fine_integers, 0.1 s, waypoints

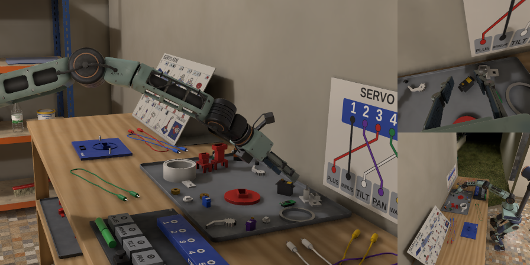R 873 -228 73, 76 6 -65, 8 -100 0, 60. Base. Camera 95 -1373 540, 39 88 -25, 91 -40 1
87291,-22821,7336,-28225,-1172,-13030,6026,0,0,0

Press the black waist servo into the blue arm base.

87210,-23004,5736,-28261,-1104,-13032,6027,27,1,0
